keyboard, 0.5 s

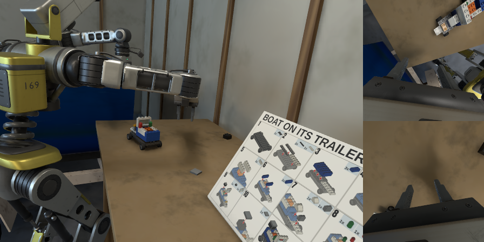R 47 324 1205, 3 98 19, 98 0 -17, 54. L -267 177 1213, 0 100 0, -22 0 -98, 76. Base. Camera 419, 2 27 96, 100 -9 0

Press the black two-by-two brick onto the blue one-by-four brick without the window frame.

R> d133 f18 w11 i13 e22 l5
